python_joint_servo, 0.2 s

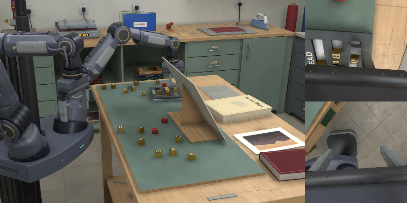R joints -8 3 5 89 -20 93 13, 380 -245 1095, 0 0 -100, -1 -100 0, 110. L joints 39 29 -21 60 2 71 65, 382 656 923, 8 3 -100, 86 51 8, 23. Torso joints 434. Base. Camera 1107 -1228 1587, -39 85 -36, 91 41 0
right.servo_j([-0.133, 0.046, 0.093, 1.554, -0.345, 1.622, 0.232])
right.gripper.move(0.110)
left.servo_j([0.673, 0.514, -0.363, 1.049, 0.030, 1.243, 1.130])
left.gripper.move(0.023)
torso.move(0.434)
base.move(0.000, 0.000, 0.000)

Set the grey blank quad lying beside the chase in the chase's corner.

left.servo_j([0.673, 0.514, -0.363, 1.071, 0.030, 1.222, 1.128])
left.gripper.move(0.000)
